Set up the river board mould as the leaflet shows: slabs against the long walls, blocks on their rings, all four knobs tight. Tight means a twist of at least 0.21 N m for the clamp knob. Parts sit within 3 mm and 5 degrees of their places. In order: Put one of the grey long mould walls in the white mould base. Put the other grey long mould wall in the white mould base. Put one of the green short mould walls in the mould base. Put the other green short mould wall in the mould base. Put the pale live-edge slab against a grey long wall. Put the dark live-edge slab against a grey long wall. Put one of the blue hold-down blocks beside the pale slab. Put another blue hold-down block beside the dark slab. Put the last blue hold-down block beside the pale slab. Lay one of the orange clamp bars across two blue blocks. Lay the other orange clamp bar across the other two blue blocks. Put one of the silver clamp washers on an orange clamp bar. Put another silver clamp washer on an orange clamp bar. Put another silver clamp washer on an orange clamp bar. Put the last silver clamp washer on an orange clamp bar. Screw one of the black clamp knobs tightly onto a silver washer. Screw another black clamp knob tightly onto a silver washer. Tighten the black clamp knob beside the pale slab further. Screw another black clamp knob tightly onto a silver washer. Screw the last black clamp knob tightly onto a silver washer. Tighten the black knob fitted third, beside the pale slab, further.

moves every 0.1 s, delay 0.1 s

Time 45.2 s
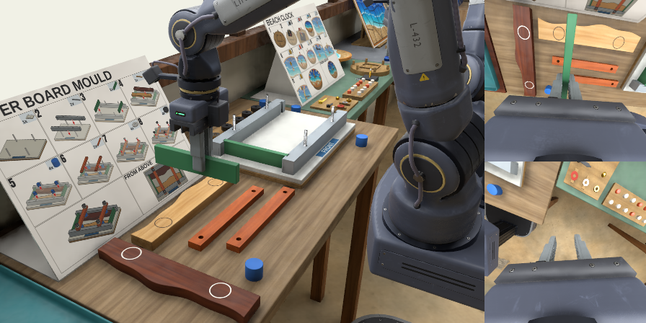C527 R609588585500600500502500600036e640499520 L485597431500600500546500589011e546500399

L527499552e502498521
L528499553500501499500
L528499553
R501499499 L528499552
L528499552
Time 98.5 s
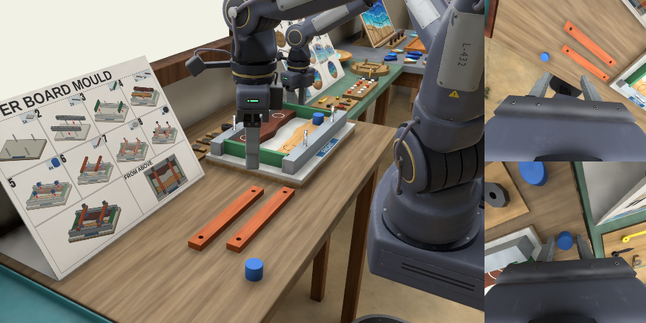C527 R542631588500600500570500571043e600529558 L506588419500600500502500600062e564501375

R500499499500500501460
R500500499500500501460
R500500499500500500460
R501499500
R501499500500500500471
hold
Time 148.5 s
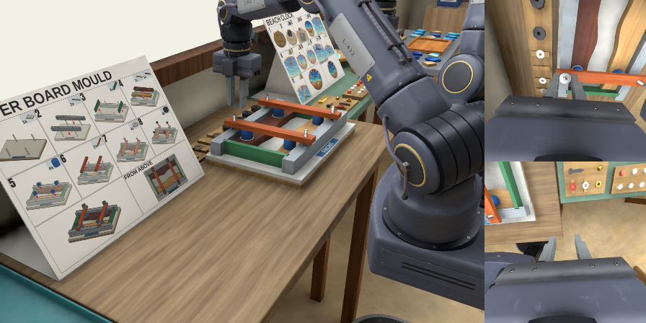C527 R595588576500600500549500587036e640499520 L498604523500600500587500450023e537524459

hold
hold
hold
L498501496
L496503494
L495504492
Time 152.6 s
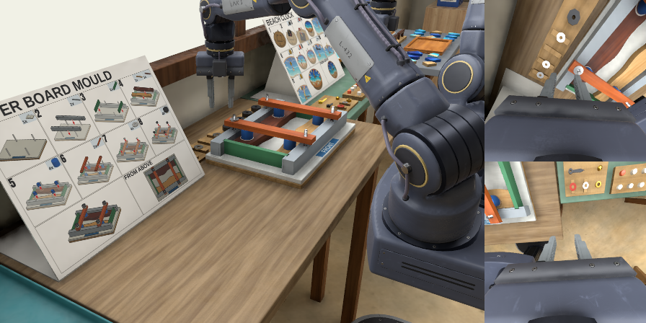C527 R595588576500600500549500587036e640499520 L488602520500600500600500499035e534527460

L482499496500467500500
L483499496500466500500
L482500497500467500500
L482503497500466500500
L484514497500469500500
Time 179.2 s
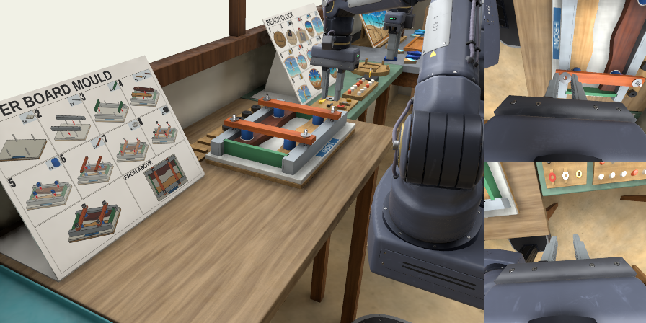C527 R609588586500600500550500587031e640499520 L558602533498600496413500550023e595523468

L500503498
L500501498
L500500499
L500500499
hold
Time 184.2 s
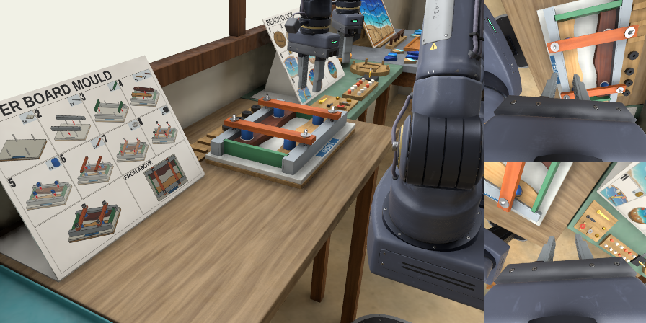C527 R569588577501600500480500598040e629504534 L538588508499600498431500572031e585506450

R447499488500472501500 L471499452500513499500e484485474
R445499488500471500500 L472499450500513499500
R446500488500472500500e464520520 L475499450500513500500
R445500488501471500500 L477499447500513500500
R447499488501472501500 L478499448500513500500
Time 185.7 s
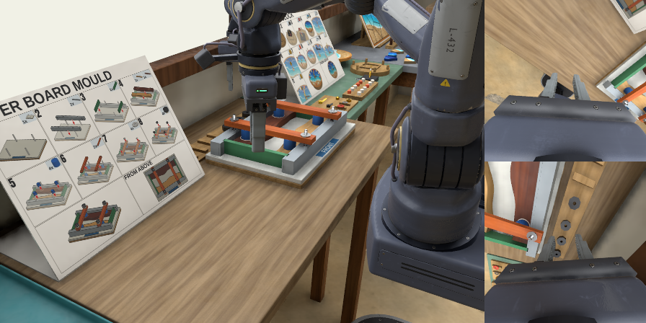C527 R498608562500600500400500508040e575538548 L507588428500600500495500600031e561499379

R501520500 L497499480e495513477
R502509501
R502503501
hold
hold
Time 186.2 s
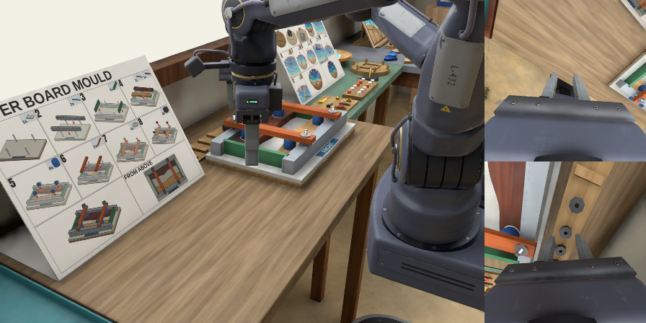C527 R499619562500600500400500508040e574541550 L505588419500600500502500600031e558506366

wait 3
L502499501
R502500500
hold
hold
R501499500
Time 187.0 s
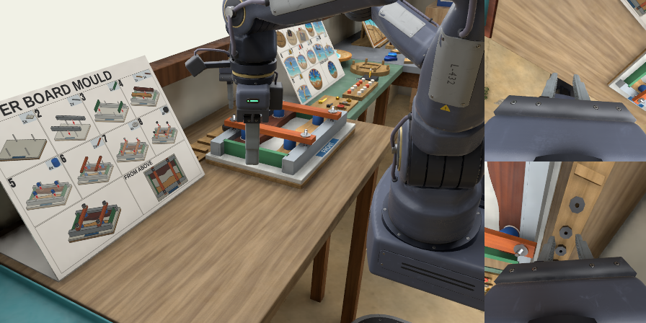C527 R499619562500600500400500508040e574541550 L506588419500600500502500600031e558506366

R501500500
R500504500500499500500
R500511500
R500518500500499500500
R501521500500499500500
R501519500
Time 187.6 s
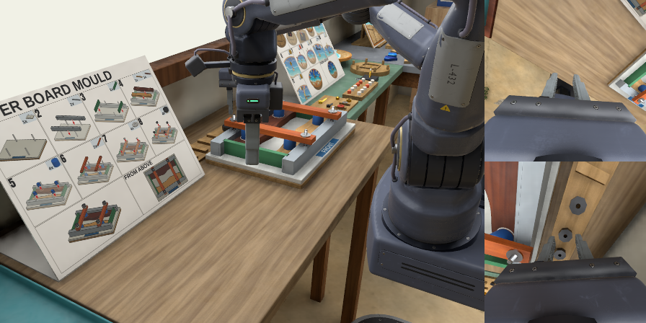C527 R498624562500600500400500507040e573543550 L506588419500600500502500600031e558506366

R501515499500500500460
R501508499
hold
R501499500
hold
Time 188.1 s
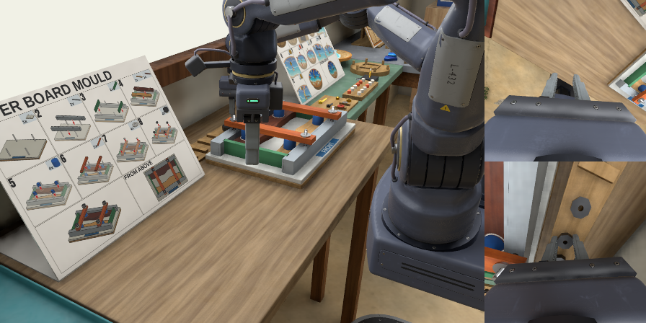C527 R499630562500600500400500507029e572546551 L506588419500600500502500600031e558506366

hold
R501498500
R501492500
R501482500
R500467499
R501454499500499500500e508484496
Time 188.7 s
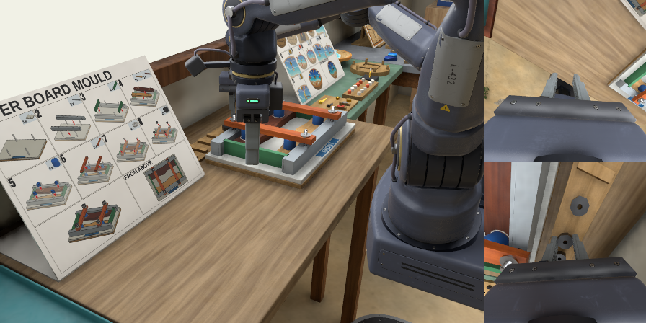C527 R499625562500600500400500507029e573545551 L506588419500600500502500600031e558506366

R507447497500496500500e512479497
R515449495500493500500
R527458488500486500500 L502499500
R538470483500479500500
R546484481500475500500
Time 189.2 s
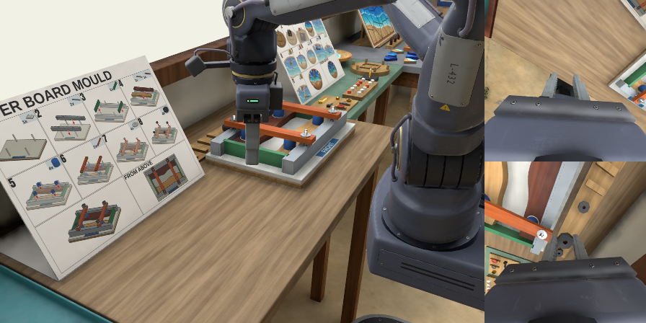C527 R506602559499600500400499492029e581532549 L506588419500600500502500600031e558506366

R548493480499473499500
R548499479499473499500
R548500479500473499500
R548500479500473500500
R549499479499473500500
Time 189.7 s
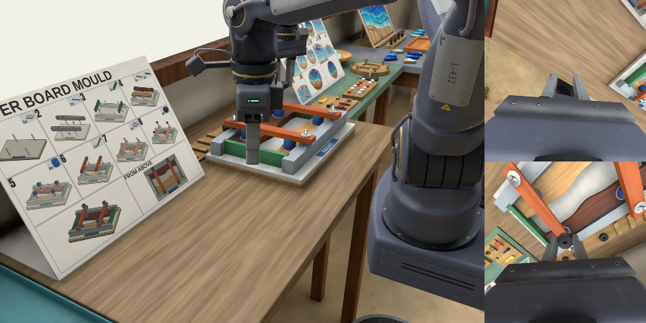C527 R527599550500600501413500451029e603518550 L506588420500600500502500600031e558506366

R549500479499473500500
R548500479500472499500
R547500479500473499500
R545500480500474500500
R538503484499479500500
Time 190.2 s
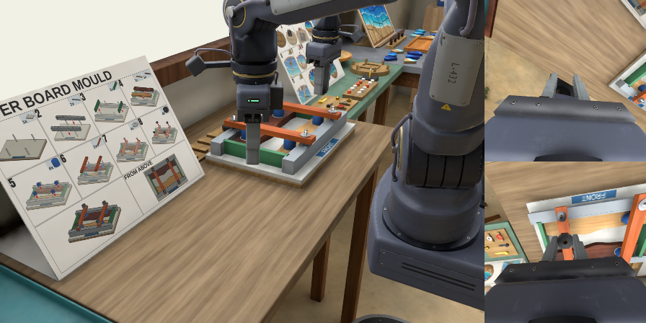C527 R554599538500600501450500414029e623508543 L506588419500600500502500600031e558506366

R527506488499486499500
R513508494500493499500
R505507498500497500500
R501505500
R501503500
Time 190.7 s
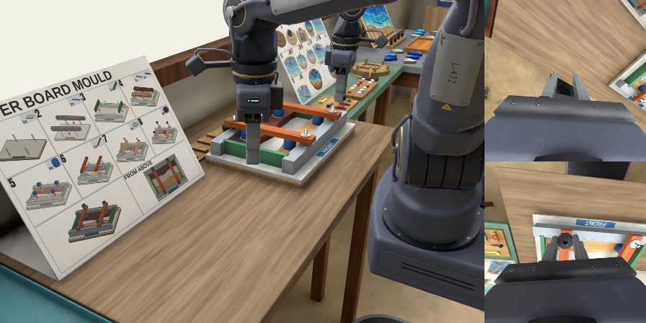C527 R564603534500600500467500406029e631505536 L506588419500600500502500600031e559506367

hold
hold
hold
R497501501e498505507
R493503503
R492505504
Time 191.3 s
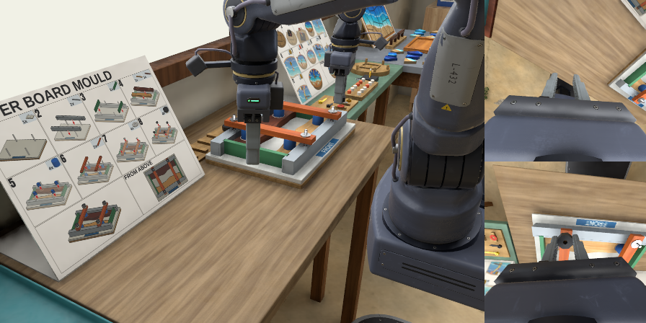C527 R563604535500600500466500406029e631505537 L506588419500600500502500600031e558506366

R492504503
R496503501
R499503500
R501504500
R501504500
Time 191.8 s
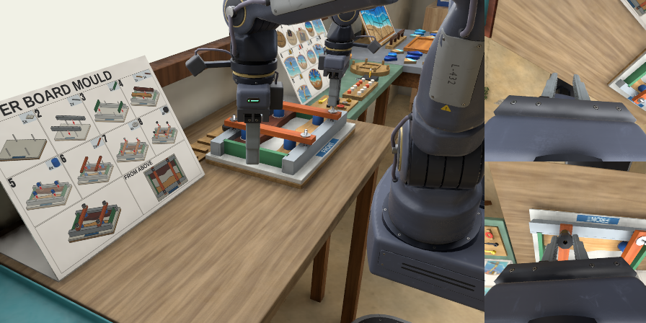C527 R560606536500600500466500406029e628508542 L506588420500600500502500600031e558506366

R500504500
R501504499
R501504499
R501503500
R501502500
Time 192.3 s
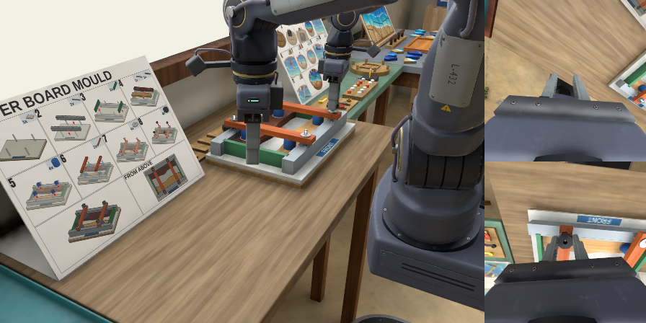C527 R560608536500600500466500406029e627509543 L506588420500600500502500600031e558506366

hold
hold
R501501500500522500500
R501500500500544500500
R501500500500555500500
R501500500500556500500
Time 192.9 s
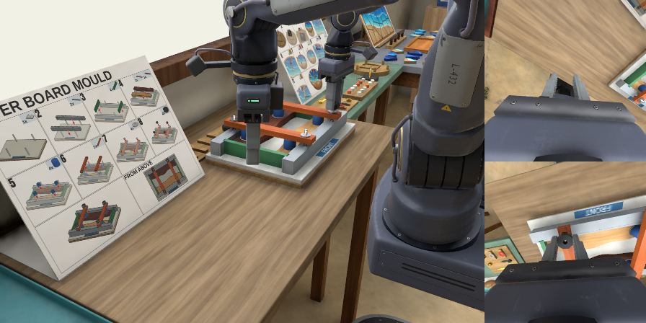C527 R560608536500600500433500426029e626508542 L506588419500600500502500600031e558506366

R501500500500555500500
R501500500500557500500
R501500500500556500500
R501500500500555500500
R501500500500556500500
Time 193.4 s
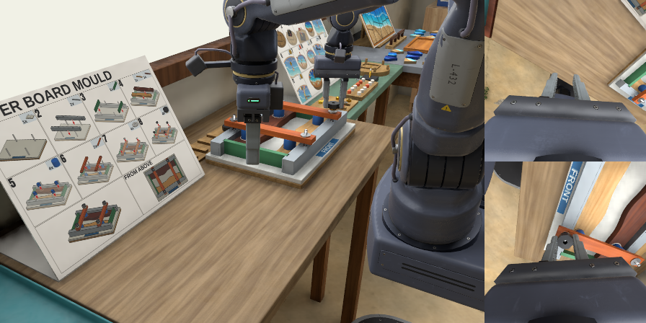C527 R560608536500600500401500516029e625506538 L506588419500600500502500600031e558506366

R501500500500555500500
R501500500500556500500
R501500500500556500500
R501500500500556500500
R501500500500556500500
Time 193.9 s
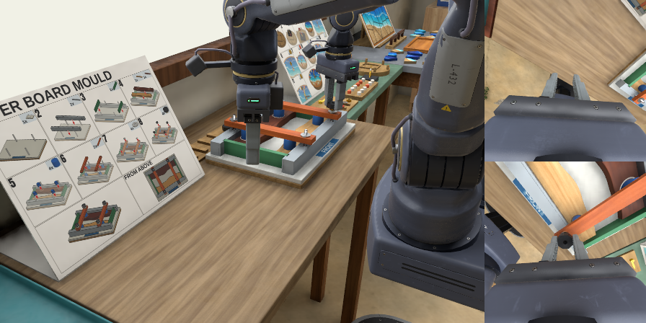C527 R560608536500600500458500591029e624504535 L506588419500600500502500600031e558506366

R501500500500556500500
R501500500500555500500
R501500500500556500500e498499499
R501500500500556500500
R501500500500556500500
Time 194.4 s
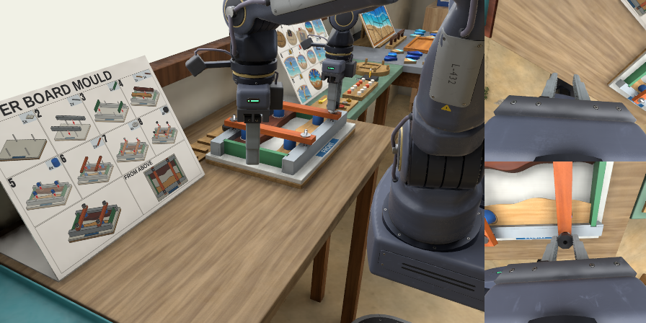C527 R560608536500600500553500585029e623503532 L506588419500600500502500600031e558506366

R501500500500556500500
R501500500500555500500
R500500500500555500500
R500500500500556500500
R500500500500556500500
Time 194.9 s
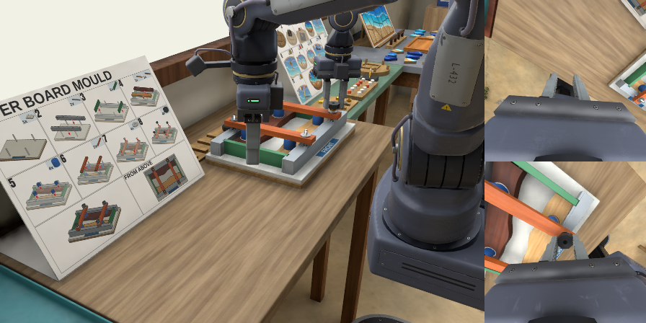C527 R560609536500600500600500503029e621501530 L506588419500600500502500600031e558506366

R500500500500556500500
R500500500500555500500
R500500500500556500500
R500500500500556500500
R500500500500556500500
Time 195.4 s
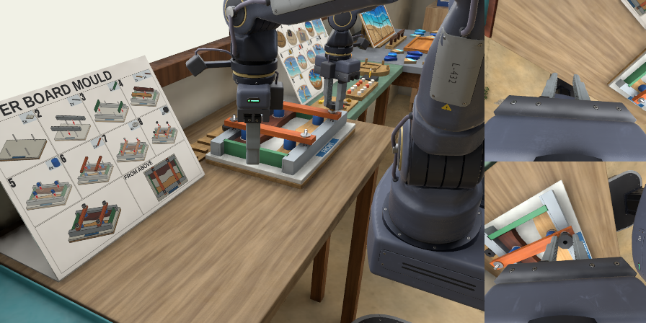C527 R560609536500600500565500424029e620500528 L506588419500600500502500600031e558506366

R500500500500552500500
R500500500500534500500
R500500500500514500500
hold
hold
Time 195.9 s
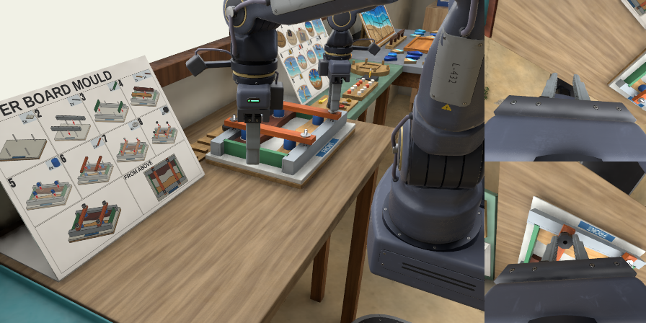C527 R560609536500600500500500400029e619500526 L506588419500600500502500600031e559506366

R500500500500499500514
R500500500500499500508
hold
hold
R501499499500496500500
R502499499500478500500
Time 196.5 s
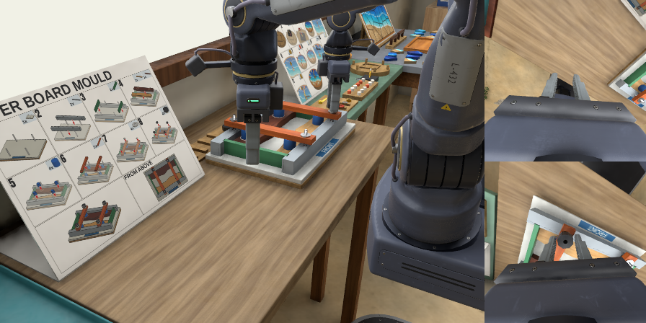C527 R560609536500600500501500400037e619500526 L506588419500600500502500600031e558506366

R502499499500458500500e505503506
R502500500500447500500
R501500500500445500500
R501499500500444500500
R501499500500444500500
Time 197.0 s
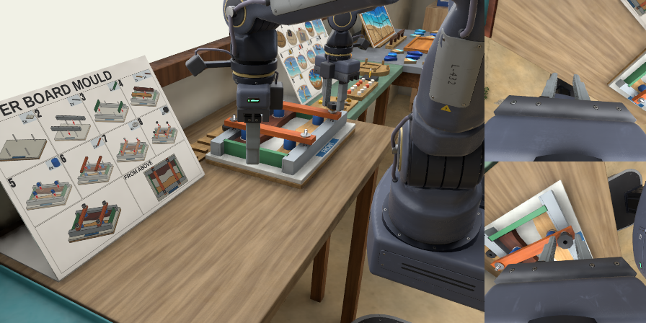C527 R560609536500600500570500429037e620501528 L506588420500600500502500600031e558506366

R501499500500444500500
R501500499500444500500
R501500499500445500500
R501500500500445500500
R502499500500445500500
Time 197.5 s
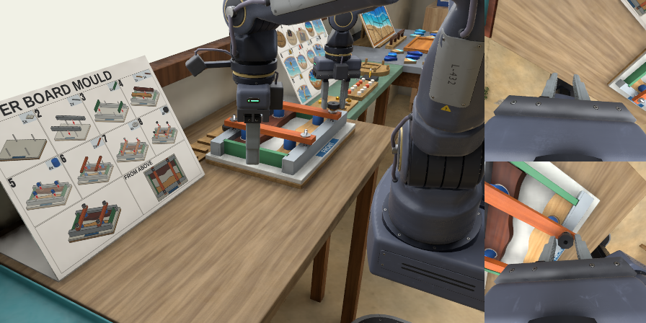C527 R560609536500600501598500520037e621502530 L506588419500600500502500600031e558506366

R502499500500445500500
R501499500500445500500
R501500500500445500500
R501500500500444500500
R501500499500445500500e502504508
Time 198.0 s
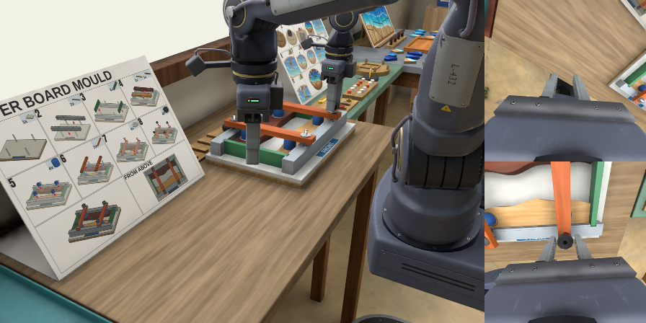C527 R560609536500600500538500593037e623503532 L506588419500600500502500600031e558506366

R500499500500445500500
R501499500500444500500
R501499500500444500500
R501499499501445500500
R501499500501445500500
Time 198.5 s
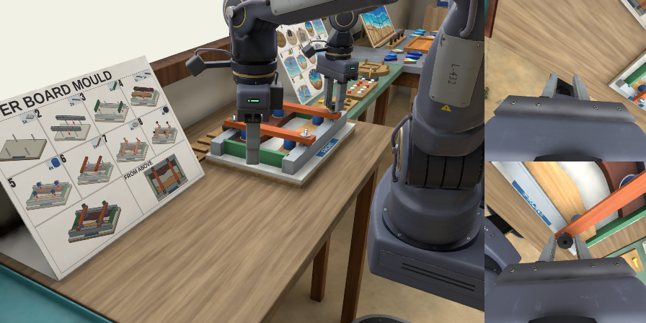C527 R560609536500600500444500583037e624504535 L506588419500600500502500600031e558506366

R501500500500444500500
R501500500500445500500
R501500500500445500500
R501499499500445500500
R501499499500446500500e503505509
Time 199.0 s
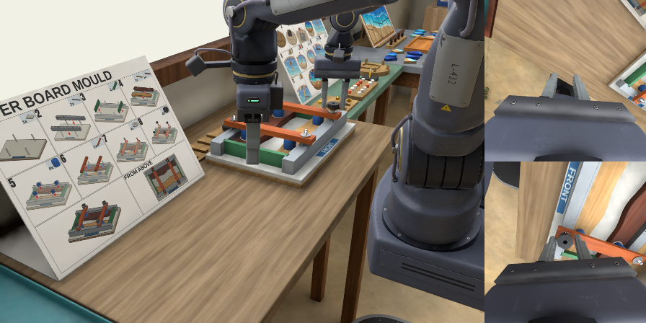C527 R560609536500600500400500500037e624506538 L506588419500600500502500600031e558506366

R501499500500444500500
R501500500500448500463
R501500500500466500500
hold
R501499499
